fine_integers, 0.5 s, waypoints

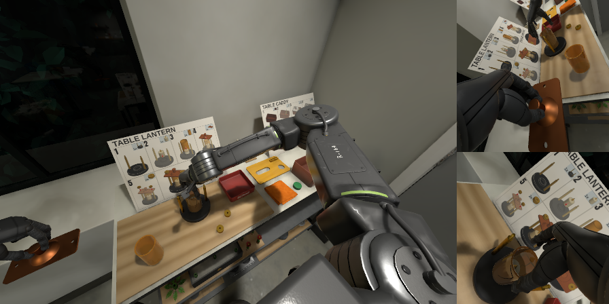R 486 -83 131, 0 0 -100, 93 36 0, 71, tips 13 -3 105, 17 79 107, 3 83 105, -11 83 102, -23 82 89. L 449 279 202, 0 0 -100, -49 87 0, 10, tips 13 -27 105, 21 -49 106, 5 -50 105, -9 -36 47, -18 -35 43. Base. Camera 128 -40 592, 67 -37 -64, -49 -87 0
48611,-8261,13129,-17782,-25881,26,7125,1300,-291,10468,1736,7928,10702,336,8259,10529,-1064,8267,10237,-2326,8230,8873,44862,27937,20202,-8023,30362,-42,958,1347,-2685,10475,2072,-4852,10600,534,-4955,10545,-888,-3563,4712,-1831,-3513,4305,0,0,0

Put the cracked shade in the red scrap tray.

48566,-8315,10456,-17811,-25913,3,7055,1295,-67,10510,1727,8443,10559,337,8115,10528,-1068,8223,10241,-2327,8250,8916,44876,27928,20241,-8023,30360,-18,0,1515,-3981,10076,1818,-4121,10348,491,-4454,10298,-906,-3584,4686,-1798,-3511,4302,-11,-11,-2
